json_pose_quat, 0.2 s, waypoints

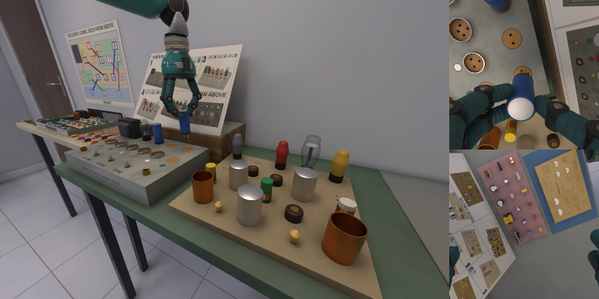R 297 -365 334, 0 1 -100, 0 100 1, 126, tips 0 -75 146, 12 74 147, -12 74 147. L 394 499 152, 0 -2 -100, 100 2 0, 18, tips 0 17 144, 12 -18 145, -12 -19 146. Base. Head 49 23. Camera 169 70 236, 61 69 -39, 75 -66 0
{"right": {"position": [0.297, -0.365, 0.334], "rotation": [0.000, 0.001, 1.000, 0.004], "gripper": 0.126, "thumb": [0.000, -0.075, 0.146], "index": [0.012, 0.074, 0.147], "middle": [-0.012, 0.074, 0.147]}, "left": {"position": [0.394, 0.499, 0.152], "rotation": [0.008, 0.700, 0.714, -0.007], "gripper": 0.018, "thumb": [0.000, 0.017, 0.144], "index": [0.012, -0.018, 0.145], "middle": [-0.012, -0.019, 0.146]}, "base": [0.000, 0.000, 0.000], "head": [0.849, 0.400]}

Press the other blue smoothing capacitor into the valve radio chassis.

{"left": {"position": [0.377, 0.540, 0.146], "rotation": [0.008, 0.733, 0.681, -0.008], "gripper": 0.003, "thumb": [0.000, -0.010, 0.129], "index": [0.012, 0.003, 0.136], "middle": [-0.012, 0.007, 0.134]}}
